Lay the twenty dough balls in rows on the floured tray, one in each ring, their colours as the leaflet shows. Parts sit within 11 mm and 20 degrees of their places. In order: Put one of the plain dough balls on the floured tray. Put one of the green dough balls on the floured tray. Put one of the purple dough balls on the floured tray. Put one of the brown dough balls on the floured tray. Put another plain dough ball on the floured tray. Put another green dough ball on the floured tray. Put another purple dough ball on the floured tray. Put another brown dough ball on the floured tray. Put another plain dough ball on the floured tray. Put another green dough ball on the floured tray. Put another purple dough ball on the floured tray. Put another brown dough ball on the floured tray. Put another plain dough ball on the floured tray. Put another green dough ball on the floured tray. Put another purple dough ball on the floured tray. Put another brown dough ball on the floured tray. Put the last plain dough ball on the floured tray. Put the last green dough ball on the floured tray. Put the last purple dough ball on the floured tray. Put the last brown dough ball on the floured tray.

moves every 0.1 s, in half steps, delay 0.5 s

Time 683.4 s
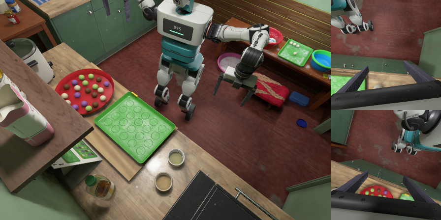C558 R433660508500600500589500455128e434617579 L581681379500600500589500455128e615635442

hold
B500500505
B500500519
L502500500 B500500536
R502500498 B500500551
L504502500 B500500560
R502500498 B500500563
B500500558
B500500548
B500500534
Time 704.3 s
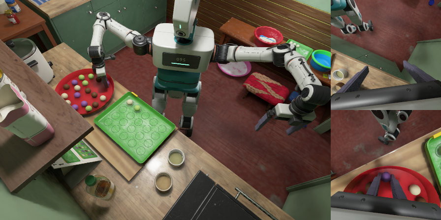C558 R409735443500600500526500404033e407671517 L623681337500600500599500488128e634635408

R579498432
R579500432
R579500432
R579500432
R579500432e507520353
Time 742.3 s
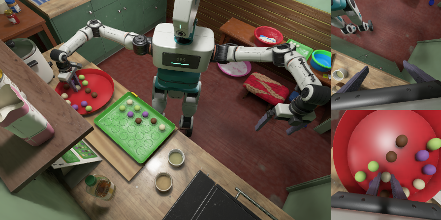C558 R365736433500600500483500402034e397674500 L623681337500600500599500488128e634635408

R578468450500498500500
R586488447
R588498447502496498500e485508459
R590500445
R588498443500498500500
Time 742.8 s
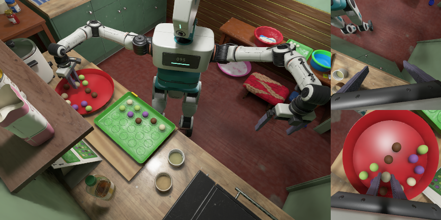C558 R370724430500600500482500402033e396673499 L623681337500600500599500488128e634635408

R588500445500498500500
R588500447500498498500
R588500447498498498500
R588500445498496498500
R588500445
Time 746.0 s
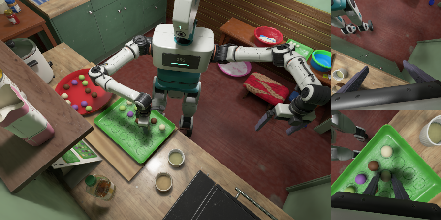C558 R478735364500600500491500400043e419677408 L623681337500600500599500488128e634635408

R400500536502536500500
R400500536502536500500
R400500536502536502500
R400500536502536502500e464498575
R402500535500534500500e468496579
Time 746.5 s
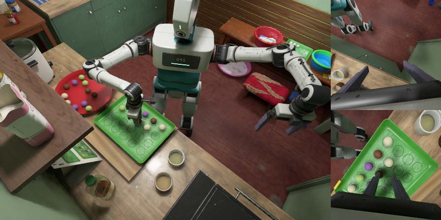C558 R462723369501600499476499403043e406673421 L623681337500600500599500488128e634635408

R402500535500534500500
R400502536500536502500
R400500534502536502500
R400500534502536502500
R400500536500534502500
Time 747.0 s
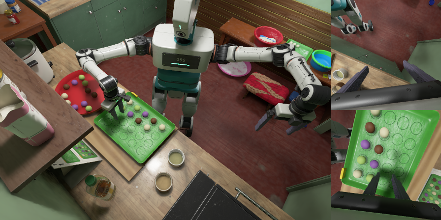C558 R438723378500600500448500415043e396674438 L623681337500600500599500488128e634635408

R400502536500528502500
R406506533500520500500
R439516521500510500500
R475522510
R494516502
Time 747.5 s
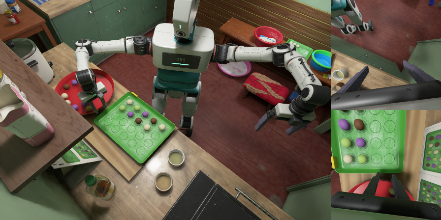C558 R410723387501600500422501437043e391675457 L623682337500600500599500488128e634635408

hold
hold
hold
R502528498
R502552496500500500489
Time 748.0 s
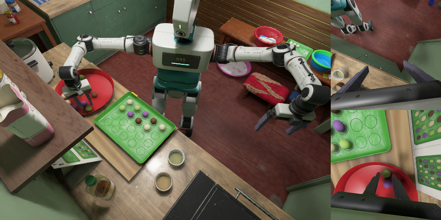C558 R391727394501600500413501450043e390675468 L623681337500600500599500488128e634635408

R500546498
R500526498
hold
R500506500
hold
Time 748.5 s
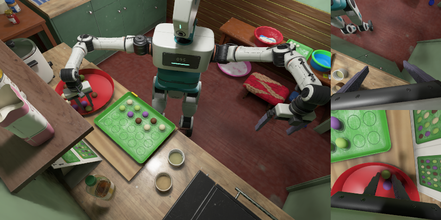C558 R391731394500600500413500450043e390675468 L623681337500600500599500488128e634635408

hold
R500502500
hold
hold
R500466500
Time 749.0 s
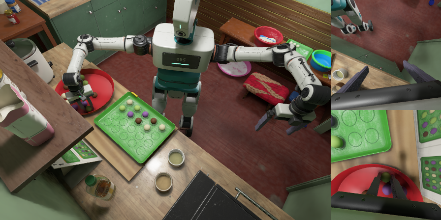C558 R391736394500600500413500450033e390676468 L623681337500600500599500488128e634635408

R506434498
R535430485500494502500
R566444473500484502500
R586468464500476500500e506490447
R593488461502470498500e508492443
R595496461502466500500e509494439
R593500461500464500500
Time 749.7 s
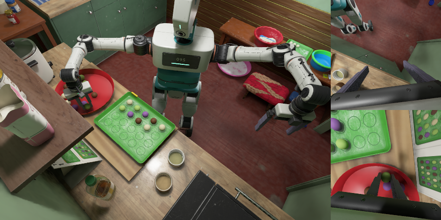C558 R392727393500600500414500450033e390676467 L623681337500600500599500488128e634635408

R593500461500466498500
R593500463500466498500
R595500461500466500500
R595500461500466500500
R593500461500466498500
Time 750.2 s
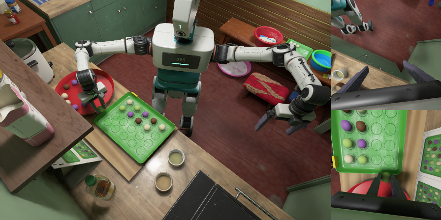C558 R419721382499600500432500426033e392674449 L623681337500600500599500488128e634635408

R593500463498466498500e541490433
R593500461498466498500
R593498461500466498500
R593500461500466500500
R593502461500468500500
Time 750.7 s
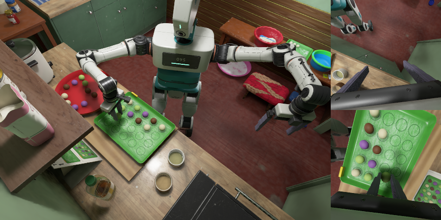C558 R443721373499600501457500410033e399673432 L623681337500600500599500488128e634635408

R593504461498474498500
R591512463498480498500
R584536466
R570560471
R541564483
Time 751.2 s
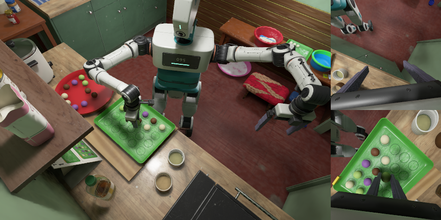C558 R471721361499600501491501400033e417671409 L623681337500600500599500488128e634635408

R516556495498500500511
R502532498
hold
R498500500
hold
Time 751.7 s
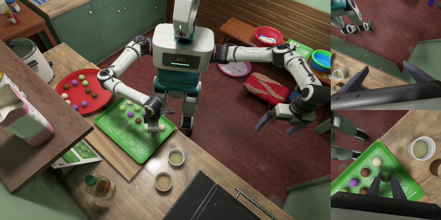C558 R491732353500600501500501400033e433675399 L623682337500600500599500488128e634635408

hold
hold
hold
R500466500
R494434502
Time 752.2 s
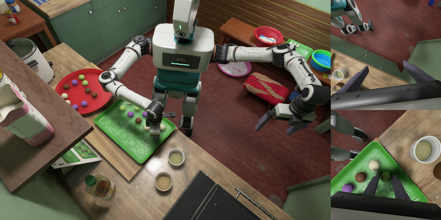C558 R491736353500600500500500400044e433677399 L623681337500600500599500488128e634635408

R469436520
R437458543
R418478554
R414494559
R414500561502500500500
R412502561
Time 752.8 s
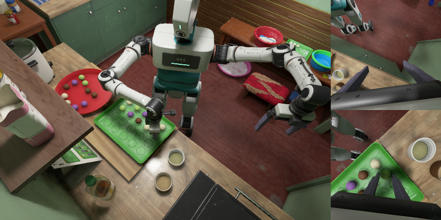C558 R490727354500600500500500400044e430673400 L623682337500600500599500488128e634635408

R412502561
R412502561
R412500561e445496590
R412500559
R414500559
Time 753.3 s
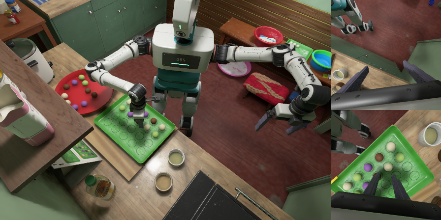C558 R470723367500600499500499400044e413673413 L623681337500600500599500488128e634635408

R414502561
R414500559
R414500559
R414500559
R412500559
